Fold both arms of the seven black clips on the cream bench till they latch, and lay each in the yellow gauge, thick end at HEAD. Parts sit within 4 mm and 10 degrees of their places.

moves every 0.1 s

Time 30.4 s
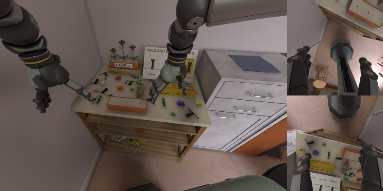C545 R526585338500600499402500479126t500425645i523574647m500574647r477574647e591496303 L434575319500600500598500521126t500576645i523426647m500426647r477426647e391492256 E489545

R500499499 L500499499
Li500498499r500498499
Li500490495r500490495
Li500486493r500486493
Li500480489r500480489
Li500484491r500484491
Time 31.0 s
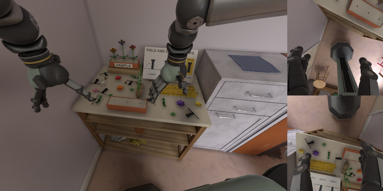C545 R526585338500600499402500479126t500425645i523574647m500574647r477574647e591496303 L434575319500600500598500521126t500576645i523410638m500426647r477410638e391492256 E489545

Li500487491r500487491
Li500491492r500491492
hold
hold
Ri500503499r500503499
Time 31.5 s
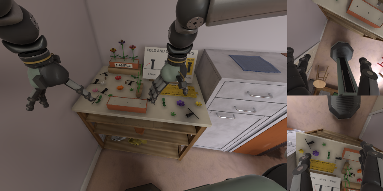C545 R526585338500600499402500479126t500425645i523574647m500574647r477574647e591496303 L434575319500600500598500521126t500576645i523398629m500426647r477398629e391492256 E489545

Ri500511495r500511495 Li500499500r500499500
Ri500517491r500517491
Ri500520489r500520489
Ri500514491r500514491
Ri500513490r500513490
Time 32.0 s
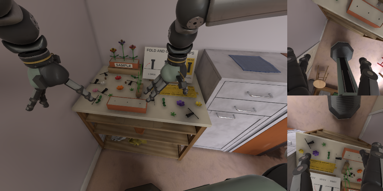C545 R526585338500600499402500479126t500424645i523596635m500574647r477596635e591496303 L434575319500600500598500521126t500576645i523397629m500426647r477397629e391492256 E489545

Ri500506495r500506495
Ri500509492r500509492
hold
R500497499i500504496r500504496 L500497499
R500490499i500503497r500503497e499491501 L500490499e501491501
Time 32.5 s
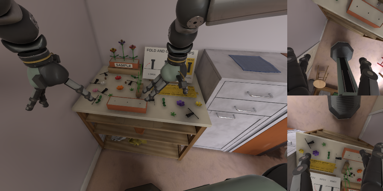C545 R526585338500600499402500479126t500424645i523600631m500574647r477600631e591496303 L434574319500600500598500521126t500576645i523398629m500426647r477398629e391492256 E489545

R501482499i500503497r500503497e499483501 L501483498e500483502
R501480498i500503498r500503498e499479502 L501480498e500479503
R500485498e499484502 L500484498e500484503
R500492499i500503497r500503497e499492502 L500491499e501492502
Ri500501499r500501499
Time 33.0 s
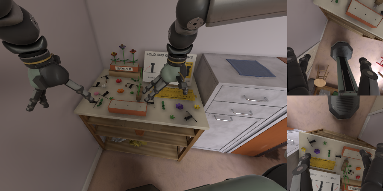C545 R526586338500600500402500479126t500424645i523602630m500574647r477602630e591496303 L434575319500600500598500521126t500576645i523398629m500426647r477398629e391492257 E489545

hold
hold
hold
B501499499
B506493493
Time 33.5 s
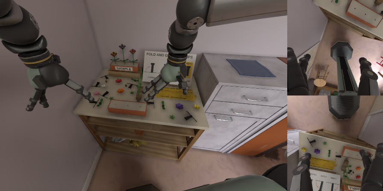C545 R526585338500600500402500479126t500424645i523602629m500574647r477602629e591496303 L434574319500600500598500521126t500576645i523398629m500426647r477398629e391492256 E489545

B514483484
B522473475
B528465468
B533457461
B537452457
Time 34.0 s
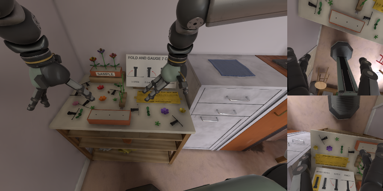C545 R526586339500600499402500479126t500424645i523602629m500574647r477602629e588496302 L434575320500600500598500521126t500576645i523398629m500426647r477398629e389492252 E489545

B538450454
B539450453
B537452455
B535455459
B530461465
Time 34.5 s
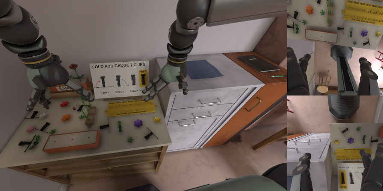C546 R526586338500600499402500479126t500424645i523602629m500574647r477602629e588496301 L434575319500600500598500521126t500576645i523398629m500426647r477398629e388492251 E489545

B524469471
L498499497 B517479479
B509489489
hold
hold
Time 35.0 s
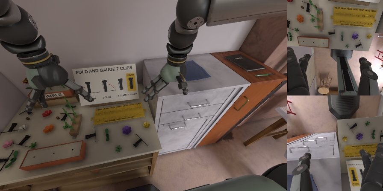C545 R526585338500600499402500479126t500424645i523602629m500574647r477602629e591496302 L433574319500600500598500521126t500576645i523398629m500426647r477398629e390492255 E489545

hold
hold
hold
hold
hold
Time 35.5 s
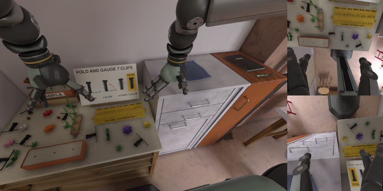C545 R526586338500600499402500479126t500424645i523602629m500574647r477602629e591496303 L434575319500600500598500521126t500576645i523398629m500426647r477398629e391492256 E489545

hold
E502500
E519500
E548499
E580498
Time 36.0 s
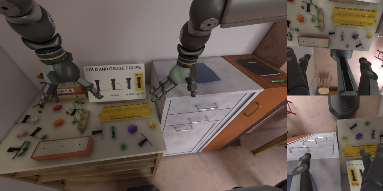C545 R538585335500600499400500491126t500424645i523602629m500574647r477602629e598496292 L444575326500600500600500510126t500576645i523398629m500426647r477398629e394492269 E495545

E601498
E605498
E588498
E557499
hold
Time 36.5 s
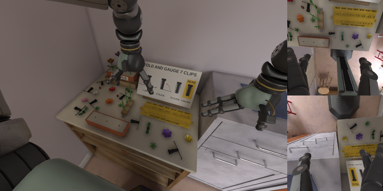C545 R579586307500600499407500536126t500424645i523602629m500574647r477602629e614496243 L491575341500600500593500464126t500576645i523398629m500426647r477398629e421492312 E522544

hold
hold
hold
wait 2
R500503495501503504500t500502500m500499500 L500503496500496500500t500498500m500502500
R501507491502506508500t500505500m500495500 L500506493500491501500t500495500m500505500
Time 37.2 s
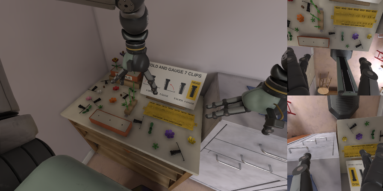C545 R581586305498600500408498539126t500425645i523602629m500574647r477602629e617497239 L494575341500600500594500465126t500575645i523398629m500426647r477398629e423492314 E523544

R501509488503509511500t500508500m500492500 L502510490500486502500t500492500m500508500
R499510488503510514500t500510500m500490500 L505513489500483502500t500490500m500510500
R498510490503511515500t500510500m500489500 L506516490500481501500t500490500m500511500
R496510493502511515500t500509500m500489500 L506517490500481501500t500491500m500511500
R494509495501511516500t500507499m500489499 L505518490500482501500t500493500m500511500
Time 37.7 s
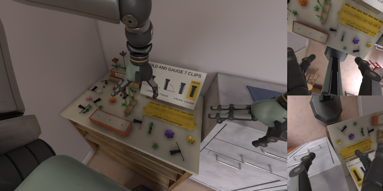C545 R579591301474596507420474555104t500438646i523602629m500559647r477602629e630512227 L496583337497600499600503495104t500562646i523398629m500441647r477398629e425496318 E523544

R493509495501511516500t500506499m500489499 L506519490501482502500t500494500m500511500
R493508495501511516500t500506500m500489500 L507520490501482502500t500494500m500511500
R493508496500510516500t500507500m500489500e515535483 L507520490501482501500t500493499m500511500
R492508497499510517500t500508500m500489500e512533484 L507520490501482501500t500492499m500511500
R491508498498510517500t500509500m500488500 L507521490500482501500t500492499m500512500
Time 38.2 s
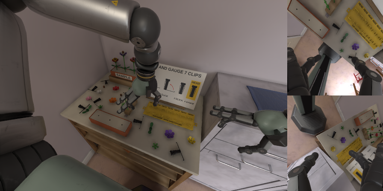C545 R575596299448584514444454569079t500446645i523602629m500543646r477602629e639529216 L500594331494600499596506529079t500553645i523398629m500457647r477398629e432500324 E523544

R491508499498509517500t500509500m500488500 L508521490500482501500t500492500m500512500e515508510
R491508499498509517500t500509500m500495500 L508521489501482501500t500491500m500512500e516508509
R491508499497509517500t500509500m500495500 L508520489501483501500t500491500m500511500e516510510
R490508498497508517500t500509500m500496500 L508521489501483501500t500491500m500505500e516511511
R490508499497507517500t500509500 L508522490501482500500t500491500m500505500e517512510
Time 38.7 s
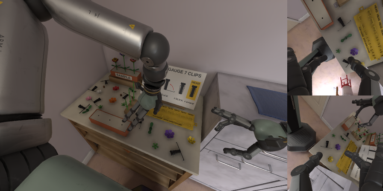C545 R569600299427565521473445579057t500458645i523602629m500532647r477602629e642542208 L505606326492600498580507559052t500542645i523398629m500472647r477398629e440505330 E523544

R491508500496507517500t500510500 L508522490501482500500t500490500
R490509500495507518500t500502499m500495499e501522494 L508522490500482501500t500488500
R490509499495506518500t500507498i500496503m500487497r500496503e500520496 L509522489500483501500t500499499m500503499
R490508499496505518500t500502500i500500499m500501500r500500499e500515498 L509522489501483501500t500494499i500501501m500510497r500501501
R490508500496505518500t500503500i500501500m500499500r500501500e501510501 L509522489501483500500t500498500i500500499m500499500r500500499
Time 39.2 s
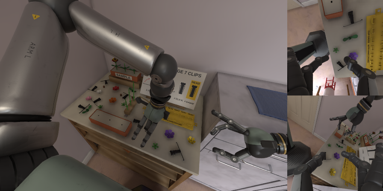C545 R564604299412541525500448586039t500466644i523600631m500523645r477600631e642552205 L510618321491600497557508582038t500533645i523398630m500477646r477398630e450512334 E523544

R490509499494505518500t500502501i500503498m500507502r500503498e501512503 L508522489501483500500t500495500
R490509499494504518500m500504501e501513506 L508522489501483501500t500496500i500499499m500495501r500499499
R490509499494503518500t500501500e500517508 L509522488501483501500i500498498m500505499r500498498
R491510498494502518500e501516510 L510522489501483501500t500492498i500501500m500514496r500501500
R492510497494502519500 L509521489501483500500t500498500i500497497m500499500r500497497
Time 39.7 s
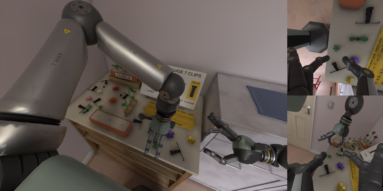C545 R560609299405513528521463590043t500468645i523603629m500530647r477603629e643559208 L516631315491599495527507596029t500527644i523401632m500480645r477401632e461521338 E523544

R493510496494501518500 L509521488501483500500i500497498r500497498
R494513493494500517500 L509521487500483501500i500494495r500494495
R496514489495500515500 L510521487500483501500i500496496r500496496
R501512487 L510521487501483501500
R504509487500500503500 L510520486501483501500i500499499r500499499
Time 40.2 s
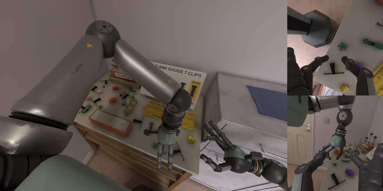C545 R558615295405490528530479593044t500468645i523603629m500530647r477603629e642567212 L522642308491599493495506600033t500526645i523399630m500476646r477399630e470532339 E523544

R503505491 L508515488501486500500
R501502496 L506510492501491500500
R499500499 L502506495500495500500
L500502498
hold
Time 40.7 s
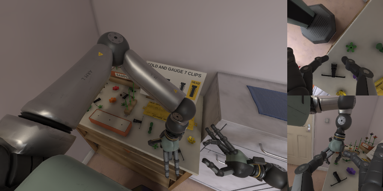C545 R560616293405489528530479593044t500468645i523603629m500530647r477603629e642568211 L525648304491599493479505598033t500526645i523397629m500475646r477397629e475537339 E523544

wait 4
R498499499 L498499499
hold
L498499499
hold
hold
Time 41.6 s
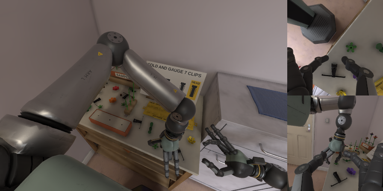C545 R559616292405489528530479593044t500468645i523603629m500530647r477603629e642568211 L525648304491599493480505598033t500526645i523397629m500475646r477397629e475537340 E523544

L511503501500499500500
L522507503
L528509503e525506491
L526510503501499500500t500499500m500501500
L514512501t500498500m500503500
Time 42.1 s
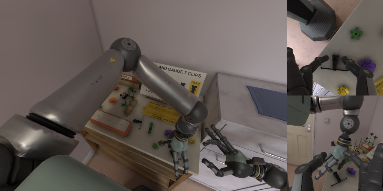C545 R559617292405489528530479593044t500468645i523603629m500530647r477603629e642568211 L536652306490599493478505597033t500526645i523397629m500476646r477397629e484540336 E523544

L503513500t500492498i500504503m500513497r500504503
L498510500t500498500i500501500m500502500r500501500
L498508499t500495499i500501501m500507498r500501501
L499505499t500501501i500497498m500497502r500497498
L499503499t500498501m500502501
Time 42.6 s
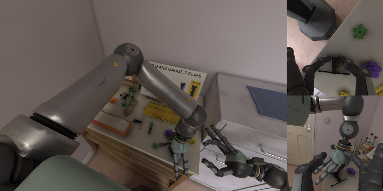C545 R559617292405489528530479593044t500468645i523603629m500530647r477603629e642568211 L537657306491599493478504597021t500522644i523398630m500483645r477398630e486544336 E523544

Lt500498501
R499499500
L499497498t500497501
L500490498t500493498i500502502m500513495r500502502
L500479500t500484493i500505504m500527487r500505504
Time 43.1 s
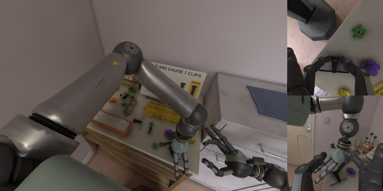C545 R559617292405489528530479593044t500468645i523603629m500530647r477603629e642568211 L537654306491599493478504597017t500519644i523398630m500484646r477398630e485543336 E523544

L498469499500502500500t500484493i500508506m500527487r500508506
L491463490505511502500t500491496i500507506m500516493r500507506
L484460480510521504500t500492497i500506505m500514494r500506505e515460480
L487459478512526506500t500491496i500507505m500516493r500507505
L495457481512527508500t500488495m500519491e528451459
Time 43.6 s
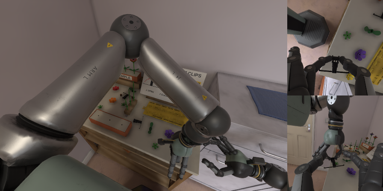C545 R559616292405489528530479593044t500468645i523603629m500530647r477603629e642568211 L532634299485598511509490599016t500519644i523409638m500485646r477409638e490525329 E523544

L506452487509522508500t500485494i500504503m500523489r500504503e523448454
L514447492506515506500t500483493i500505503m500526487r500505503e513454458
L516455496503507503500t500481492i500505503m500529485r500505503e503463466
L514467499t500478490i500502501m500532482r500502501e499472473
L508482501i500502501r500502501
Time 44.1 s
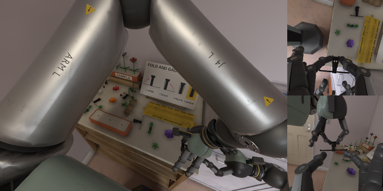C545 R559616293405489528530479593044t500468645i523603629m500530647r477603629e642568211 L539612297481595523529483594015t500519644i523414642m500486645r477414642e495503309 E523544

L503492501t500484493i500503502m500524488r500503502
Lt500490496i500505502m500516494r500505502
Lt500492497i500503502m500513495r500503502
Li500501500r500501500
Li500502501r500502501
R497499500t500498500m500502500 Li500501500r500501500
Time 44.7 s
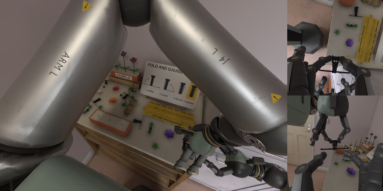C545 R559616293405489528530479593044t500468645i523603629m500530647r477603629e642568211 L539611297481596522529484594016t500519644i523418644m500485646r477418644e495502308 E523544

R491500502500499503500t500496500m500504500 Li500501500r500501500
R485500504500498506500m500504500 Li500501500r500501500
R483499504 Li500502501r500502501
R484497504t500499500m500501500
R486496503
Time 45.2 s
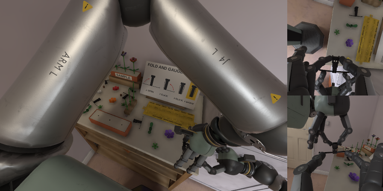C545 R554616294405483526529480594050t500465645i523603629m500533647r477603629e641571216 L539611297481596522529484594016t500519644i523420644m500485646r477420644e495502308 E523544

R487496502500500500500t500502500m500498500
R488496502t500505500m500495500 L499499499
R489497502t500508500m500491500
R490497502t500502500m500496500
R491497501t500503499i500498502m500494498r500498502 Lt500489496i500501500m500517493r500501500
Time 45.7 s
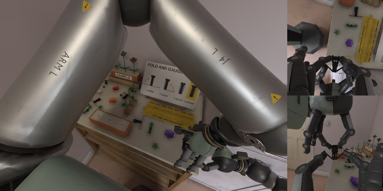C545 R548615296405483526529481594041t500470645i523603629m500528647r477603629e641572219 L539611297480595522529484594016t500519644i523421645m500485646r477421645e495502308 E523544

R492498501t500506499i500497503m500492498r500497503 Lt500486494m500521490
R493498501t500507499i500496503r500496503 Lt500484493m500524488
R495498501i500497503r500497503 Lt500481492m500527486
R496499500t500506499i500498502r500498502 Lt500480491m500530484
R496499500t500505499i500496503m500496500r500496503 Lt500479490m500532482
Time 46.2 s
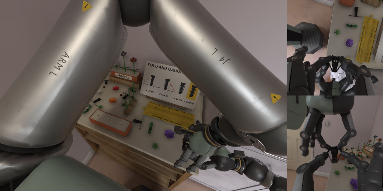C545 R546614296405483526529480594030t500474644i523599632m500522645r477599632e641573220 L539611297480595522529484594015t500519643i523422645m500486646r477422645e495502308 E523544

Rt500506499i500497502m500494499r500497502 Lt500477490m500533482
Rt500506499m500493499
R497499499t500507499i500501499m500491499r500501499
Rt500508498m500491498
R497499500t500508498i500503498m500490497r500503498
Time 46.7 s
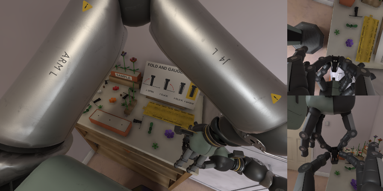C545 R545614296405483526529481594020t500479643i523592638m500517645r477592638e641573220 L539611297480595522529484594015t500518643i523422645m500485646r477422645e495502308 E523544

Rt500509498i500502498m500489497r500502498
R498499500t500510497i500501499m500488496r500501499
Rm500487495
Rt500510497i500496503m500485494r500496503
Rt500508498m500488496
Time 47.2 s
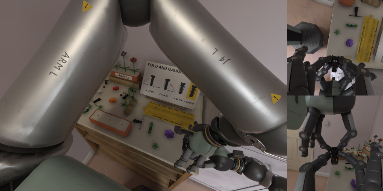C545 R545614297405483526529481594016t500481643i523592638m500515644r477592638e641573220 L539611297481595522529484594015t500518643i523422645m500485646r477422645e495502308 E523544

R499499499t500503499i500499501m500496499r500499501 Lt500483493i500501500m500527487r500501500
R500499499t500499500i500502498m500501500r500502498
R500500499m500501500 Lt500484493m500526487
R501500499t500499500m500501500 Lt500490496i500501501m500517493r500501501
R503500498t500499500m500501500 L497499500t500491497m500515494
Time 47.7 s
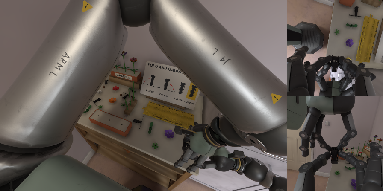C545 R546614296405483526529481594019t500480644i523592638m500517645r477592638e641573220 L540611297481596522529484594015t500518644i523423645m500485646r477423645e495502308 E523544

R507501497t500497500m500503500 L493499500500501500500i500499500r500499500
R512503496t500492500i500504498m500508500r500504498 L486502499499507497500
R518504494t500491501i500507495m500511501r500507495e501496493 L480507498497514493500
R524503492500501497500t500492501i500508494m500510501r500508494e503488486 L478511501496520489500
R527502491500502494500i500506495m500507501r500506495 L480514506496526485500t500489496m500517493
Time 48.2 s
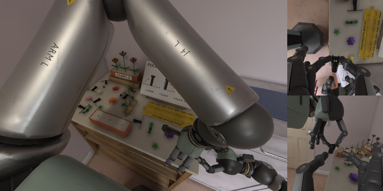C545 R552616294405484527529481594034t500473644i523597634m500524645r477597634e641570215 L534613297490597522541484590016t500519644i523423645m500485646r477423645e484501316 E523544

R518501494500501495500t500497501m500504501 L485514511498528484500t500486495m500521491
Ri500502498r500502498 L489515515500528484500t500489496m500517493
Rt500498500i500502498r500502498 L495515520503528486500t500486495m500520491
Rt500499500 L499515524505528487500t500484494m500524489e457525528
Ri500503497r500503497 L504516527508528489500t500482492m500527486e458527526
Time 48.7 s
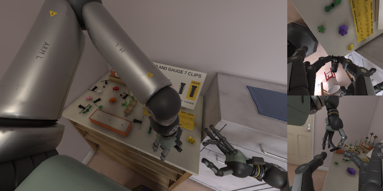C545 R559617293405489528530479593043t500469645i523600631m500530646r477600631e642568211 L530622306531594516577466554016t500519644i523423645m500485646r477423645e461510332 E523544

L507516529510528491500t500479491m500531484e462532522
L512516533512529495500t500477489m500534481e471531518
L515516536513528499500e484524512
L520517537513527503500t500478489e501517507
L524516537513525506500e517511503
